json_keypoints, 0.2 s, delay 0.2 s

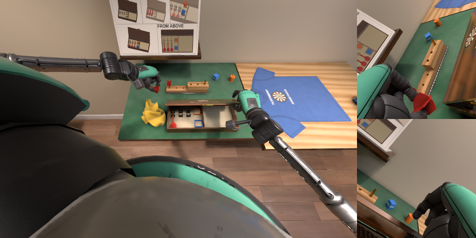R 493 -53 178, 52 24 -82, 75 34 57, 16, tips 15 25 125, 15 68 125, 6 43 74, -10 40 66, -21 39 60. L 403 295 199, 12 -5 -99, -94 33 -13, 0, tips 15 -36 123, 16 -55 124, 7 -45 63, -10 -43 56, -22 -42 51. Base. Head 24 59. Camera 63 27 636, 46 21 -86, 41 -91 0
{"right": {"points": [431.6, -82.6, 276.8, 480.0, -59.6, 168.0, 506.7, -47.3, 188.3], "thumb": [15.0, 25.1, 124.6], "index": [15.1, 68.3, 125.4], "middle": [6.3, 43.4, 74.5], "ring": [-9.7, 39.9, 66.3], "little": [-21.5, 39.0, 59.7]}, "left": {"points": [388.8, 300.9, 317.8, 393.7, 297.9, 197.5, 412.4, 291.4, 200.1], "thumb": [15.0, -36.0, 123.4], "index": [16.3, -54.7, 124.4], "middle": [6.6, -45.1, 62.7], "ring": [-10.0, -43.0, 55.7], "little": [-21.9, -42.1, 50.9]}, "base": [0.0, 0.0, 0.000], "head": [0.418, 1.037]}

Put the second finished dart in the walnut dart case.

{"right": {"points": [506.2, -47.7, 326.6, 534.1, -34.7, 209.4, 562.1, -21.7, 222.3], "thumb": [15.8, 27.3, 123.5], "index": [14.9, 68.7, 125.3], "middle": [6.3, 43.3, 74.5], "ring": [-9.7, 39.9, 66.4], "little": [-20.5, 39.1, 59.7]}, "left": {"points": [319.8, 247.8, 256.9, 316.0, 287.0, 143.1, 331.1, 274.3, 139.9], "thumb": [18.2, -61.9, 111.7], "index": [21.2, -31.0, 112.3], "middle": [6.6, -45.0, 62.5], "ring": [-10.1, -43.3, 55.5], "little": [-21.4, -41.7, 51.2]}, "base": [0.2, 0.1, 0.000], "head": [0.417, 1.036]}
